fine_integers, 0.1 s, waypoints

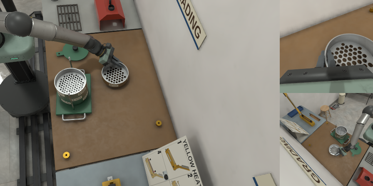R 269 684 36, 34 73 -59, 91 -42 0, 7. Base. Camera 1002 479 1149, -42 22 -88, 23 96 13
26870,68440,3589,-20527,-13051,-10410,733,0,0,0

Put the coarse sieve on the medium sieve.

26860,68488,8725,-20544,-12979,-10492,11,1,1,0
